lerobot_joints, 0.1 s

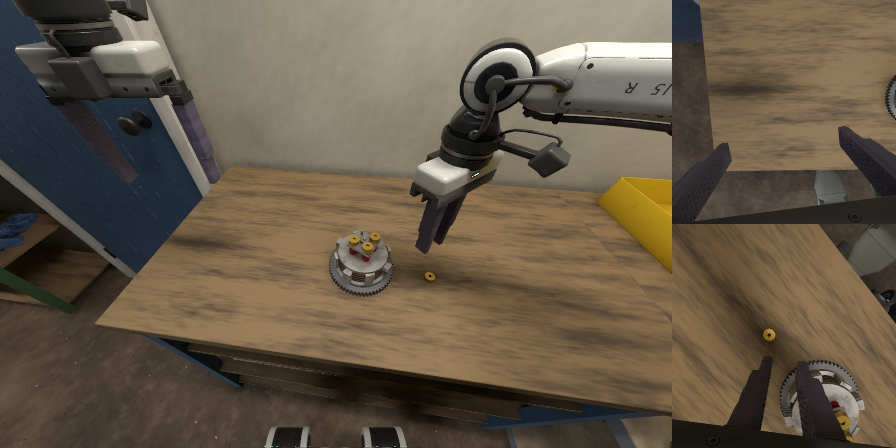R joints 114 41 -104 107 -71 89 31, 419 -175 136, -4 -3 -100, -54 84 0, 28. L joints 139 42 -125 90 -56 93 -143, 463 270 252, 0 0 -100, 0 -100 0, 128. Torso joints 305. Base. Head 0 46. Camera 151 0 455, 70 0 -72, 0 -100 0
{"right_j1.pos": 114.2, "right_j2.pos": 40.7, "right_j3.pos": -104.5, "right_j4.pos": 107.1, "right_j5.pos": -70.8, "right_j6.pos": 88.8, "right_j7.pos": 30.6, "right_grip.pos": 22, "left_j1.pos": 139.5, "left_j2.pos": 42.3, "left_j3.pos": -124.9, "left_j4.pos": 89.9, "left_j5.pos": -55.8, "left_j6.pos": 92.8, "left_j7.pos": -142.6, "left_grip.pos": 100, "t1.pos": 304.9, "forward.pos": 0.0, "left.pos": 0.0, "turn_left.pos": 0.0, "pan.pos": 0.0, "tilt.pos": 45.8}

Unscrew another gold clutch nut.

{"right_j1.pos": 116.2, "right_j2.pos": 35.8, "right_j3.pos": -106.3, "right_j4.pos": 102.6, "right_j5.pos": -65.5, "right_j6.pos": 87.6, "right_j7.pos": 57.9, "right_grip.pos": 22, "left_j1.pos": 139.5, "left_j2.pos": 42.4, "left_j3.pos": -124.9, "left_j4.pos": 90.0, "left_j5.pos": -55.8, "left_j6.pos": 92.7, "left_j7.pos": -142.6, "left_grip.pos": 100, "t1.pos": 305.5, "forward.pos": 0.0, "left.pos": 0.0, "turn_left.pos": 0.0, "pan.pos": 0.0, "tilt.pos": 45.6}
